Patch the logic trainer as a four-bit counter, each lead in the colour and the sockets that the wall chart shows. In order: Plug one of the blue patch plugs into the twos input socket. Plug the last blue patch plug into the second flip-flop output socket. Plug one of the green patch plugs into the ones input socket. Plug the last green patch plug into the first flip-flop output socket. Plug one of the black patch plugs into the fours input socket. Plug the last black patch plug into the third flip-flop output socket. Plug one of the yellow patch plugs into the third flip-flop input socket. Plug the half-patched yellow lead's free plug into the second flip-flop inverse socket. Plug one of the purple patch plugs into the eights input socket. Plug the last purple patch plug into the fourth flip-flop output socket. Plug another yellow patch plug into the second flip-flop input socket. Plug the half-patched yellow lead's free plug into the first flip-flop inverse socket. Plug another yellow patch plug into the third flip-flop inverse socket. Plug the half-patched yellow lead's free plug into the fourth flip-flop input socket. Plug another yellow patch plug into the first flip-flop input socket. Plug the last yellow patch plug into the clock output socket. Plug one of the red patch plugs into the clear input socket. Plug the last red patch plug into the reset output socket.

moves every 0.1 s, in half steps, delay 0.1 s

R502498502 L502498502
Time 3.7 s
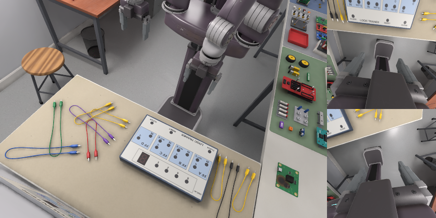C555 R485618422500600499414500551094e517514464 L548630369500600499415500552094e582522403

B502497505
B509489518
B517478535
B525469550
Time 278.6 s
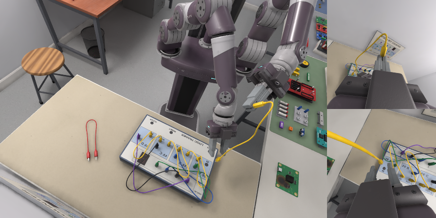C555 R571657310507581441401500488034e547568396 L568593320434524428426459554003e618548423

R502496470
R500496484
L498498502
hold
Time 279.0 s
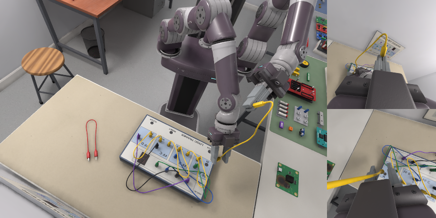C555 R572657304507580441401500488034e547572392 L568593321434524428426459554003e618548423

R500498502
R500498502500500500466
hold
hold
hold
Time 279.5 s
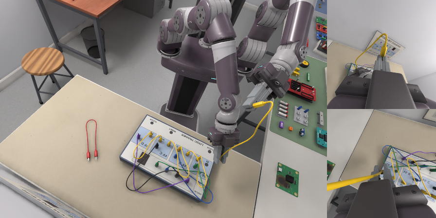C555 R572657304507580441401500488011e547572392 L568593320434524428426459554003e618548423

R498502504 L498500504
R496514510498500500500 L498512500
R496530516496500500500 L496528496
R496544520494500500500 L494548492
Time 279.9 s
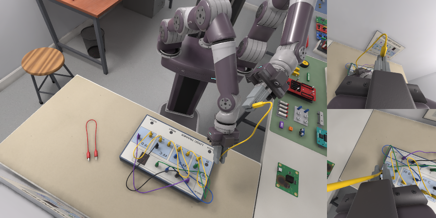C555 R571659305507580441401500488011e547572391 L567594320434524428426459554003e618548422

R496552524 L492564490
R496550522496500500500 L492582488
R496544514 L492588486
R498540508 L492582486e484524428
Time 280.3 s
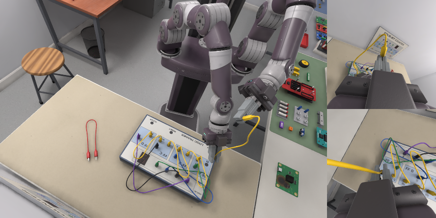C555 R571669309507578438401500488011e548577391 L566608317434524429426459554003e616552412

R498532504 L492570488
R498518502 L494552494
L496534498
L498514502
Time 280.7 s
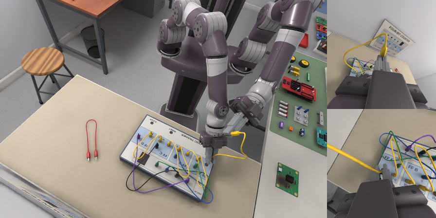C555 R571676309507578438401499488011e548583391 L564623314434524428426459554003e613557399

hold
hold
L498498502
R500500502
R500504502
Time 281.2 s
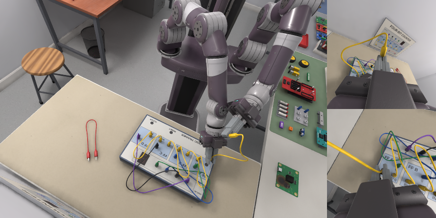C555 R571676309507578438401499488011e548583391 L564626314434524428426459554003e612558397

R500508502
R500508498
R500506492
R498506490
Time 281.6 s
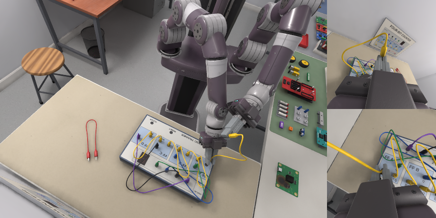C555 R571678309507578438401499488011e549584390 L564626314434524428426459554003e612558397

R498506492
R500510500
R500516504
hold
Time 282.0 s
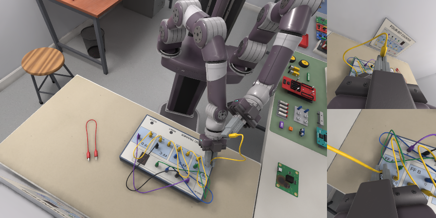C555 R571680307507578438401500488011e549586389 L564626314434524428426459554003e612558397

R498508502
hold
hold
R500514502
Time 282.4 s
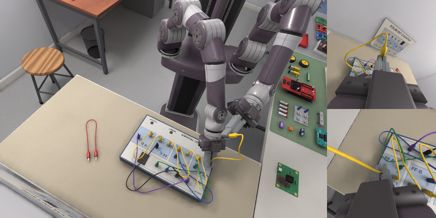C555 R571681307507578438401500488011e549588389 L564626314434524428426459554003e612558397

R500526500
R500526498
R500522498
hold
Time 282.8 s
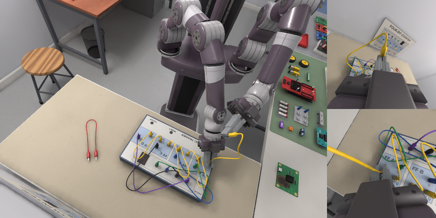C555 R571683307507578437401500488011e549590389 L564626315434524428426459554003e612558397

hold
hold
R500510500
R498500502502500500500
hold
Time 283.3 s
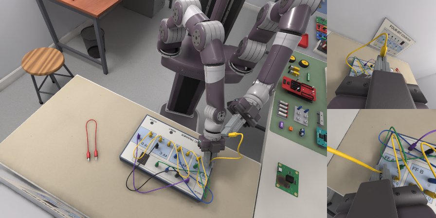C555 R571683307507578437401500488011e549589389 L564626314434524428426459554003e612558397

R500498504
hold
hold
hold
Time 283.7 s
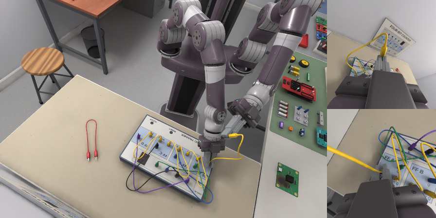C555 R571683307507578438401500488011e549589389 L564626314434524428426459554003e612558397

R500498504500500500515
hold
hold
R498498502
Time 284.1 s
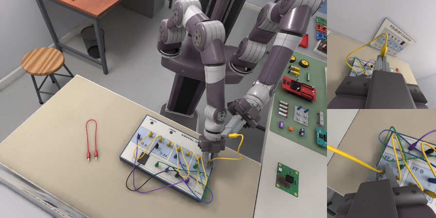C555 R571683308507578438401500488026e549589389 L564626314434524428426459554003e612558397

R498496504
R496484514
R496470524
R494458534500500498500
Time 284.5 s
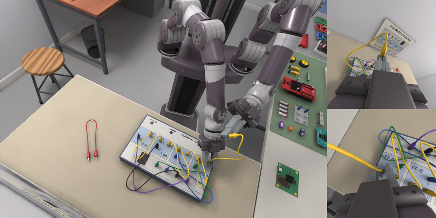C555 R571681309507578438401500488026e549587390 L564626314434524428426459554003e612558397

R492452538502498496500
R486442538502492490500
R478436534504488484500
R466422532506486482500
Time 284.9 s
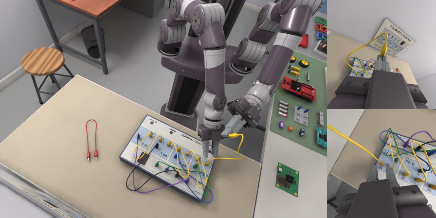C555 R569671316512578438401503485026e545578398 L564626314434524428426459554003e612558397

R456410530510486484500
R458420530512488494500 L496506502500502496500
R464438528512492504500 L492512502498506494500
R466444526512496510500 L490516504496506494500
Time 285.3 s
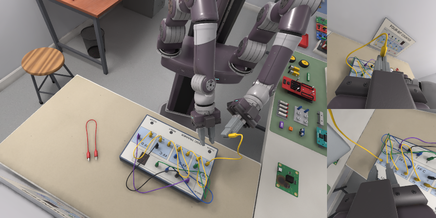C555 R561654322525580445404514476026e536560403 L564626314434524429426460554003e612558397

R462442526512496512500 L484524508494510492500
R454432528514496512500 L472542510488516486500e490532474
R454432526514496512500e488490526 L460556510484522480500e486548474
R462446520512498512500e490486526 L452558510484522480500e482550478
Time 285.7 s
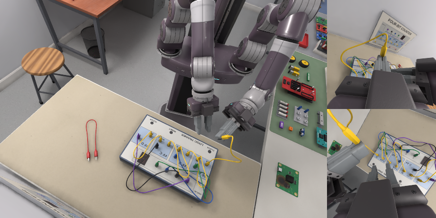C555 R553641328521586453404509474026e532554412 L560633315430525433428469562003e611562393

R476462514506498508500e498492510 L452548512486520482500e482542484
Re496496506 L462534510488516488500e486534492
R498494504 L476518508492510492500e492520496
L490506506e496508498
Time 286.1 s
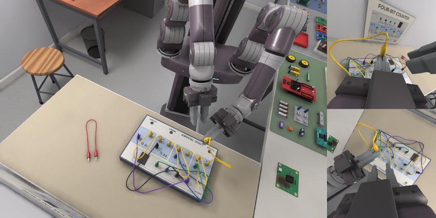C555 R548633330517589458404505473026e530552416 L550643316425528440435485575003e607572389

R500498502 L498500504e500502500
Le500500500
hold
hold
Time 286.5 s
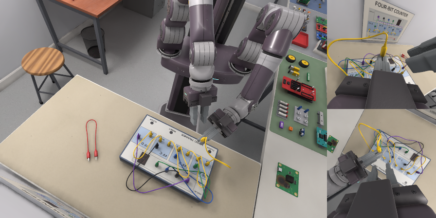C555 R548633330516589458404505473026e530552417 L549644317424528441436487576003e606573389

hold
R502498502
L502498500
hold
R500500502
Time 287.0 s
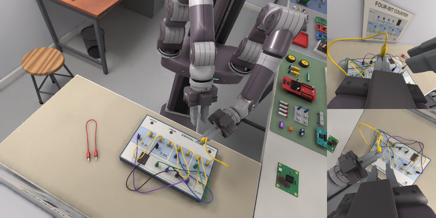C555 R548633330516589458404505473026e530552417 L549645317424528441436487576003e606573389

hold
hold
R502502492502500500500
R506506478
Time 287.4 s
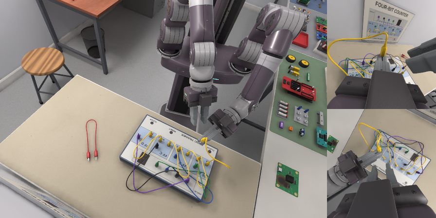C555 R548633330516589458404505473026e530552416 L549645317424528441436487576003e606573389

R510512462 L500500502
R514514454
R514512456
R512508462500500498500
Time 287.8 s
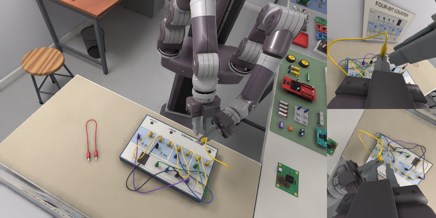C555 R550636321516590459404505473026e532556409 L549645316424528441436487576003e606573389

R510506468
R508504474
R506500484
hold
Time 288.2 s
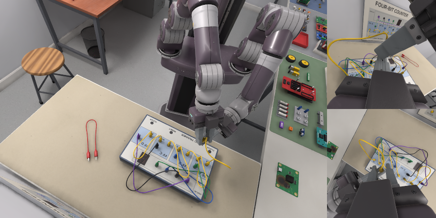C555 R552637314517590460404506473026e533560402 L549645317424528441436487576003e606573389

R500498502
hold
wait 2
R500498502500500500474
hold
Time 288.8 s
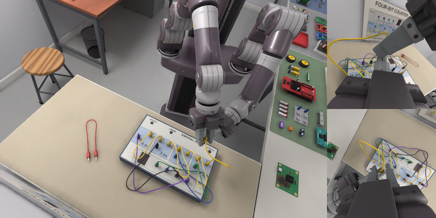C555 R552637314517590459404506473026e533560401 L549645317424528441436487576003e606573389

hold
hold
hold
hold
L500498502500500500532
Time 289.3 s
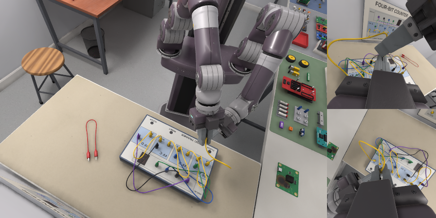C555 R552637314517590460404506473011e533560401 L549645317424528441436487576003e606573389

hold
hold
hold
L504498506502500498500
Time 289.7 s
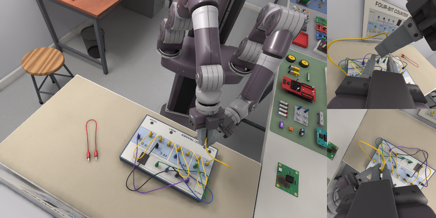C555 R552637314517590460404506473011e533560401 L549645316424528441436486576035e606573389

L518496516506500492500e512486520
L532496522510500486500e520476530
L548498522514498482500
R504500506498502500500 L566498514518494480500
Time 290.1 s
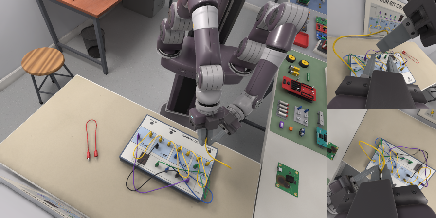C555 R552637314517590459404506473011e533561401 L554644319427536443435487575035e609570393

R514508514496506502500 L588500500522490478500
R528514526494510504500 L602502490524488476500
R544522538490516504500 L612504488524484474500
R554530548488520504500 L616502488524482474500
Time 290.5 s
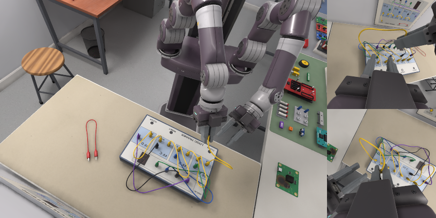C555 R556640318513589455402503478011e535559403 L573645319439557445428487568035e615562397

R558532552488520504500 L608504490522484476500
R558534554488520502500 L600508492522484476500
R556538548486520500500 L604514494524482474500
R550542542488518500500 L610516496524480474500
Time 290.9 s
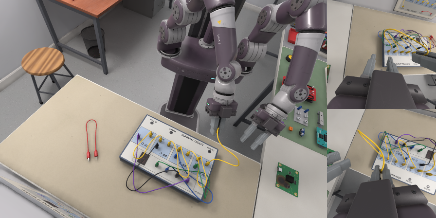C555 R569647328503584446400499493011e543557409 L597647317457575450418490557035e620557397

R538548530490512500500 L608516498524480474500
R520550514494508498500 L594514500520482476500
R506556502496504498500 L572512500514486480500
R498558494498502500500 L548508500510490486500
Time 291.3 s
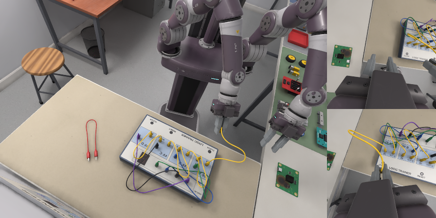C555 R576659333499580440400499502011e551561408 L619650316477588459410497544035e624556393

R496554490 L526502502506494492500
R498546484
R498538480
R496532478
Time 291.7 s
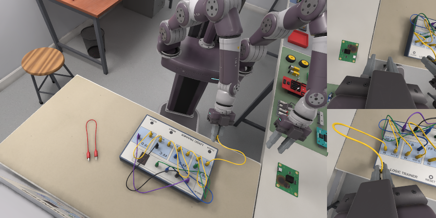C555 R576670330498580440400499502011e555568401 L624651316482591461409500541035e625556392

R496526478
R498520478
R498514488
hold
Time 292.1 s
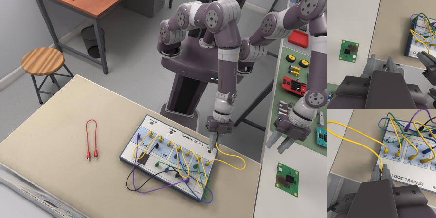C555 R576676324498580440400499502011e556574395 L624651316483591461409500541035e625556392

hold
hold
hold
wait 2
R498498502 L496498502
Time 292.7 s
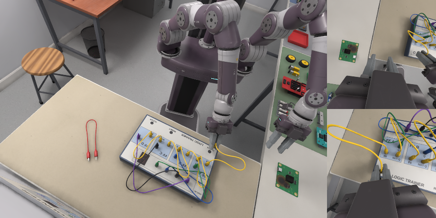C555 R576676324498580440400499502011e556575395 L624651316483591461409500541035e625556392

hold
hold
hold
R496504502
R496512500
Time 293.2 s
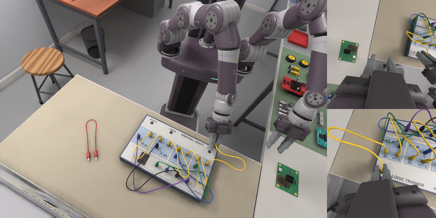C555 R576676324498580440400499502011e556575395 L623651316483591461409500541035e625556392

R496512496
R496508492
R496506492
R498506494
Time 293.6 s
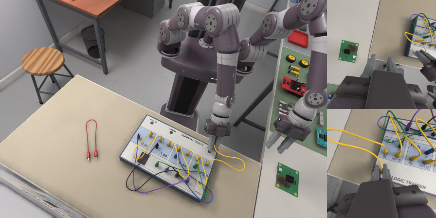C555 R576679323498580440400499502011e556577393 L623651316483591461409500541035e625556392

R498512500
R498518502
R498516502
R496506502
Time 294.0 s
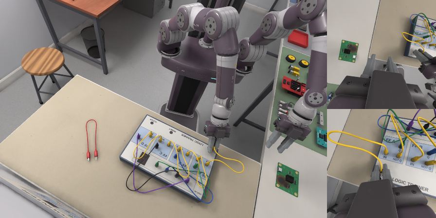C555 R576681322498580440400499502011e557579392 L623651316483591461409500541035e625556392

hold
hold
hold
hold
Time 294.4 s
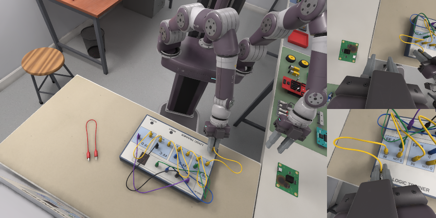C555 R576682322499580440400500502011e557580392 L623651316483591461409500541035e625556392

hold
hold
hold
hold
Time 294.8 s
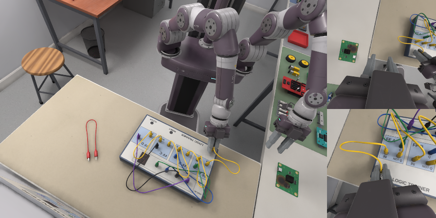C555 R576682322499580440400500502011e557580392 L623651316483591461409500541035e625556392

hold
hold
hold
hold
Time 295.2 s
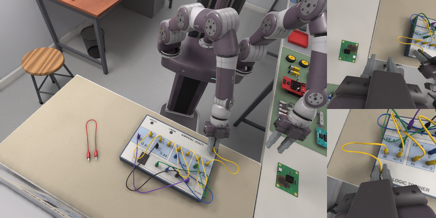C555 R576682322499580440400500502011e557580392 L623651316483591461409500541035e625556392

hold
hold
hold
hold
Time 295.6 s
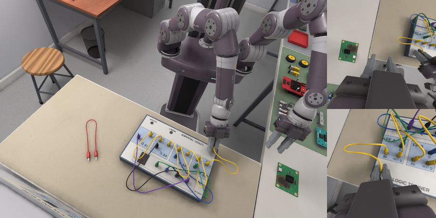C555 R576682322499580440400500502011e557580392 L623651316483591461409500541035e625556392

hold
R496514500
R496524500
R496524500
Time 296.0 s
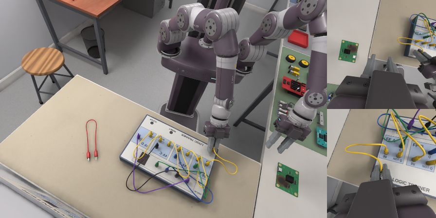C555 R576682322499580440400500502011e557580392 L623651316483591461409500541035e625556392

R496522500
hold
hold
hold
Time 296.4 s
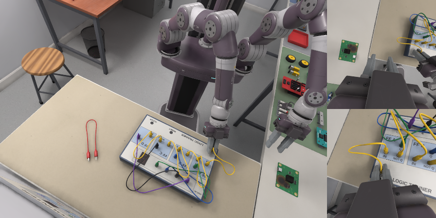C555 R576683322498579439400500502011e557581391 L623651316483590461409500541035e625556392

R496508502
R496500502
R496498504
hold
hold
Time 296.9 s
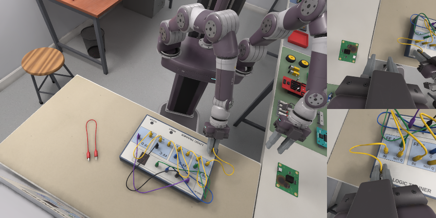C555 R576683322498580440400499502011e557581392 L623652315483591462409500541035e625556392

hold
R498498504500500500513
hold
hold
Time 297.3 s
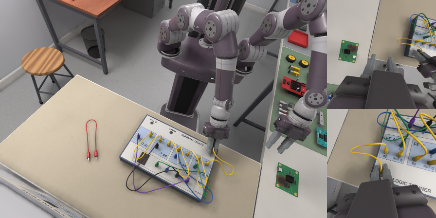C555 R576683322499580440400500502024e557581392 L623651316483591461409500541035e625556392

R498498502
R498496504
R498486510
R500474520
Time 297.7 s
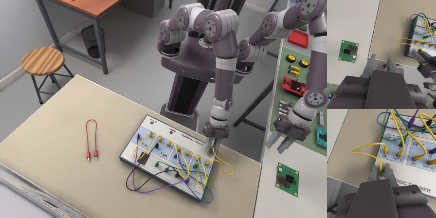C555 R575683323498580440400499502024e557580392 L623651316483591461409500541035e625556392

R500464530
R500456534
R500450534
R498446534
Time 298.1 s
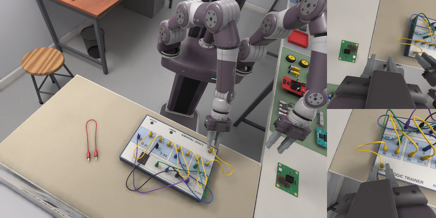C555 R576676328499580440400500502024e556574397 L623651316483591461409500541035e625556392

R498434534
R500420536
R500420536
R500430532
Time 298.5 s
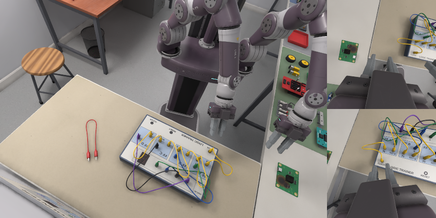C555 R576662335499580440400500502024e552563407 L623651316483591461409500541035e625556392

R498446524
R498462516
R498480508
hold
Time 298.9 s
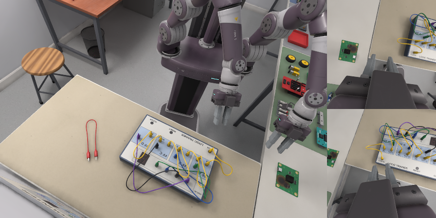C555 R576650340499580440400500502024e548556416 L623651316483591461409500541035e625556392

hold
B500499500
B499493500
B498480500
